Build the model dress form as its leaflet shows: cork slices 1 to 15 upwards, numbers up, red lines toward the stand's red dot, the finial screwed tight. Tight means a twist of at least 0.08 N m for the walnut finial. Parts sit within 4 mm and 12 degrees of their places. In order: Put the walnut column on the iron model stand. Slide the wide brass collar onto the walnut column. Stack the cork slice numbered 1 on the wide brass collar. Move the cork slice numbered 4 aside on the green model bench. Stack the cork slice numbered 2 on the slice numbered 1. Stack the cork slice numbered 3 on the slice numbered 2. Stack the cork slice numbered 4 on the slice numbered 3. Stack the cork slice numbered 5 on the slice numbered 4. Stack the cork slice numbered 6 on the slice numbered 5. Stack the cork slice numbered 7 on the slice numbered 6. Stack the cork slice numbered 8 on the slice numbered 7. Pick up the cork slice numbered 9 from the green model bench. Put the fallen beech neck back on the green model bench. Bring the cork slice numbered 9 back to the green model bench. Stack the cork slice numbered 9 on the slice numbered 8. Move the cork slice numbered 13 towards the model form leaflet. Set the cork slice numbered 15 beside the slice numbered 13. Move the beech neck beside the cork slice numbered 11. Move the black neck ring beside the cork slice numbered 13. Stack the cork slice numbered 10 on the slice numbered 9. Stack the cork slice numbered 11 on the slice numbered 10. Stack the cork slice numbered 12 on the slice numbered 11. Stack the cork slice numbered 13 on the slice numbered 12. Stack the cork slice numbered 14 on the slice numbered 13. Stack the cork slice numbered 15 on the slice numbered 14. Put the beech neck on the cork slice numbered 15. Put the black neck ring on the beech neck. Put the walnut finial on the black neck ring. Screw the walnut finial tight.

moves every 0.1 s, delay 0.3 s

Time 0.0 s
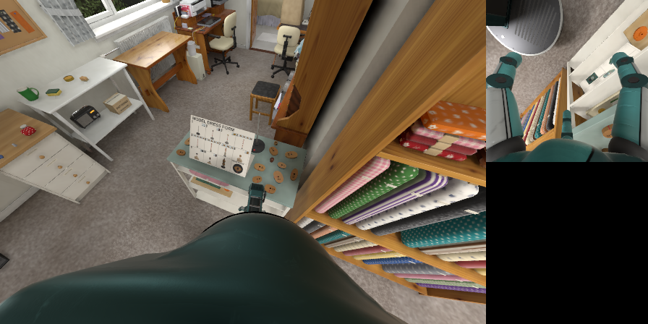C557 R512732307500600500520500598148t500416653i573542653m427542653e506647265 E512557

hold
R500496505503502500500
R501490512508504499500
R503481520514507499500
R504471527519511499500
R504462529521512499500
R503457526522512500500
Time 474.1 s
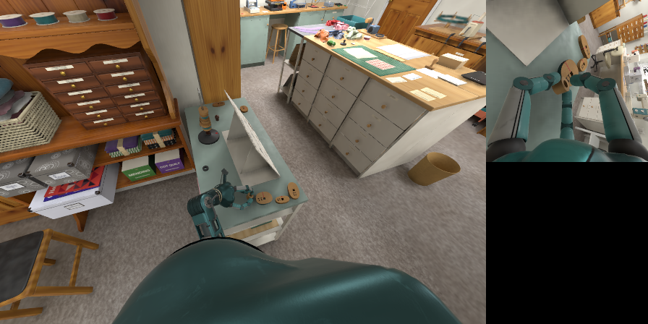C552 R507662330585547523545456422022t500479653i513507650m481511653e493651248 E476552

R497503499
R497503500
hold
Rt500504499m507497497
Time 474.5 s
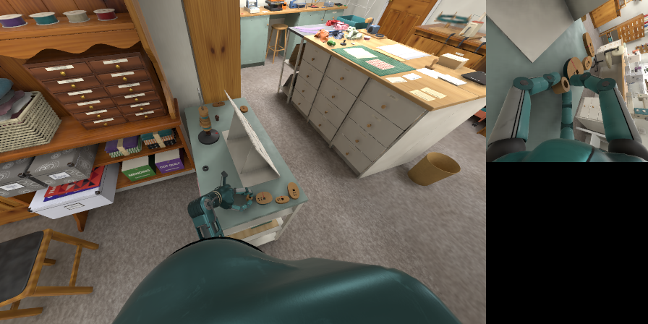C552 R507665330585547523545456422022t500479653i513507650m481511653e494651247 E476552

Rt500501499m502499499
Rt500499500m499500500
Ri501501500m499501500
Rt500498500i502501500m498501500
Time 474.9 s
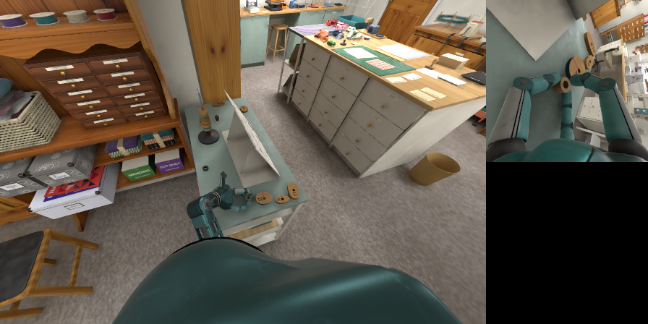C552 R506666330585547523545456422022t500478653i513507650m481511652e494651247 E476552

Rt500498500i503502500m498501500
Rt500495500i507504501m495503500
Rt500494500i509505502m495503500
Ri508505502
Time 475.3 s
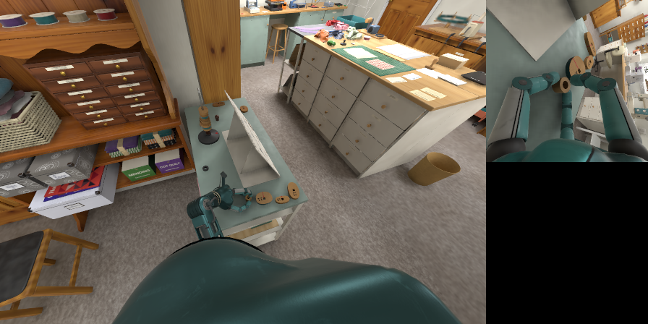C552 R506666330585547523545456422025t500477653i513508649m479512653e494651247 E476552

Ri506503502
Rt500499500i504502501
R499498499
R497495499
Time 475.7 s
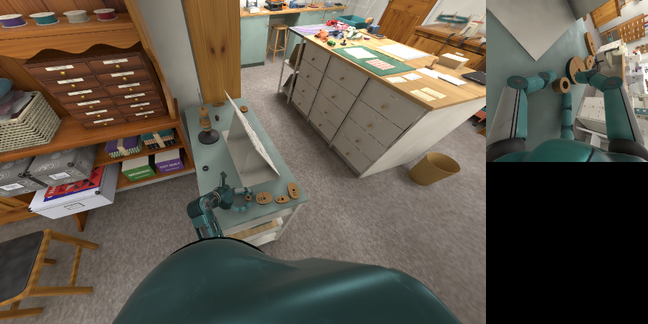C552 R506666330585547523545456422039t500471653i522513651m475515653e494651247 E476552

R495492499
R493489498
R491486498
R491485498
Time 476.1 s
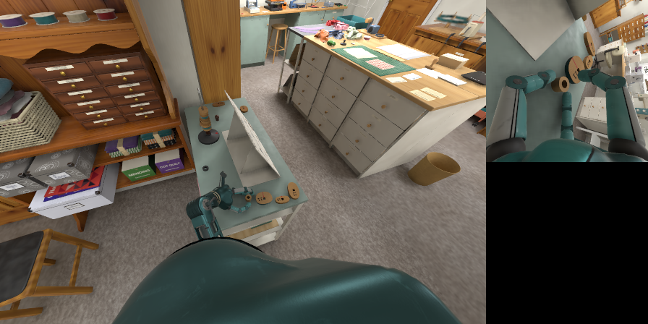C552 R505665330585547523545456423043t500470653i525515652m474515653e493651247 E476552

R492486498
R493488498
R494491498
R497495499
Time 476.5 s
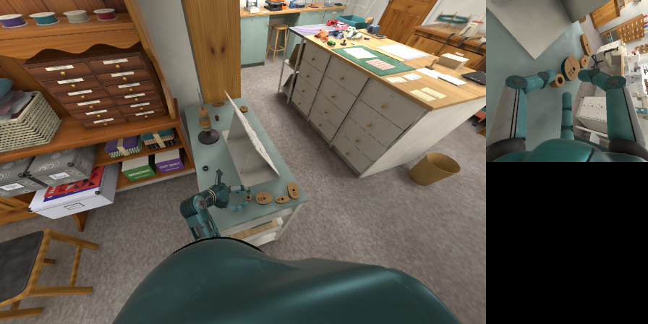C552 R502660329585547523545456423043t500470653i526515652m474515653e492650250 E476552

R499498500
hold
hold
hold
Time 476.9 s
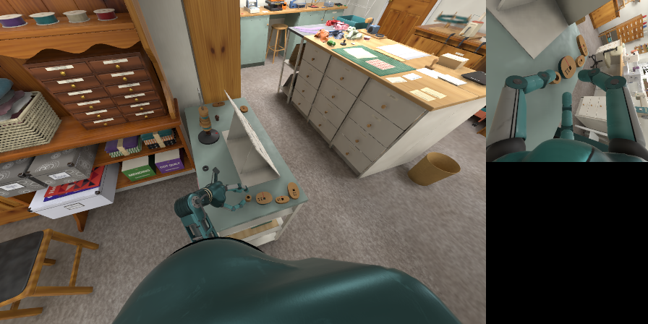C552 R499656328585547523545456423043t500470653i526515652m474515653e490650251 E476552

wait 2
R500493500
R500485500
R500482500
R500484500
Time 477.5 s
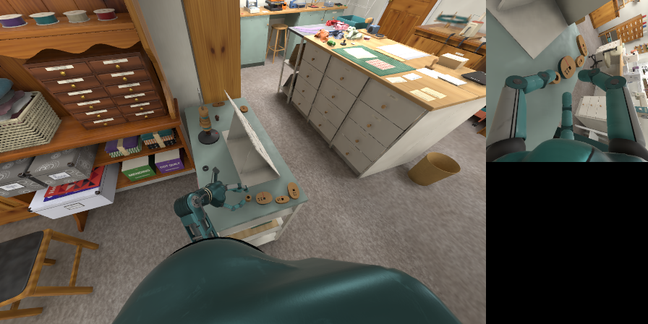C552 R499655328585547523545456423043t500470653i526515652m474515653e490650252 E476552

R500490500
hold
hold
hold
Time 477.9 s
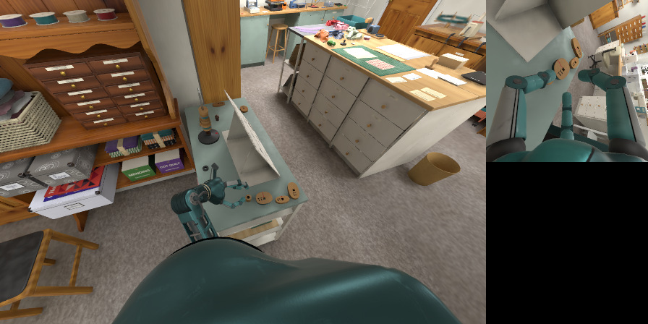C552 R499649328585547523545456423043t500470653i526515652m474515653e488650254 E476552

Rt500497501i503502501m498501501
Rt500484504i514508504m487508504
Rt500466504i530518504m470517504
Rt500458500i539523500m460523499
Rt500464496i533519496m467519496
Rm481511495
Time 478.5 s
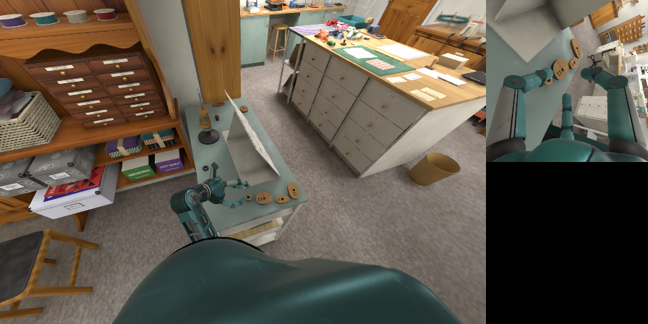C552 R499648328585547523545456422063t500459656i534520655m466520656e488650255 E476552

Rt500490497
hold
Rt500499500
hold
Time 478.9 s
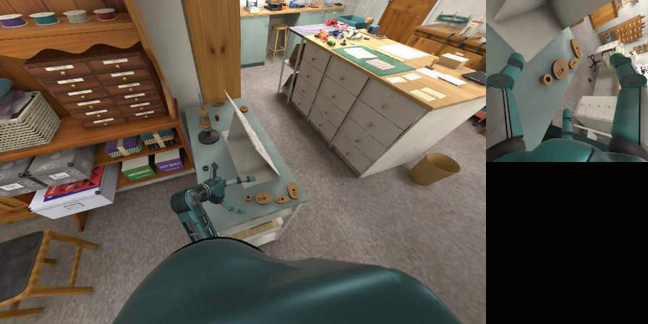C552 R499648328585547523545456422148t500417653i571541653m429541653e488650255 E476552

R495501504500501503500t500511500i495497500m505497500
R487505512501502508500t500512500i491495500m510494500
R477508523500503515500t500510499i490494500m510494500
R467509533499504522500t500507500i491495500m510495500
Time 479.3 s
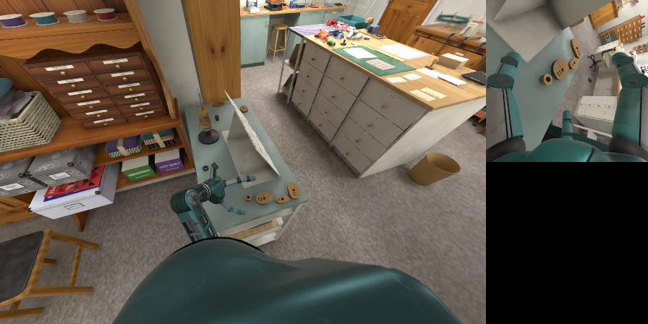C552 R499648328585548523545456422148t500416653i572542653m428542652e488650255 E476552

R461507540496503527500t500505500i491495500m510494500
R461505543493499528500t500505500i491495500m510494500
R462503544492496528500t500505500i491495500m510494500
R463504544492495527500t500507500i491495500m510494500
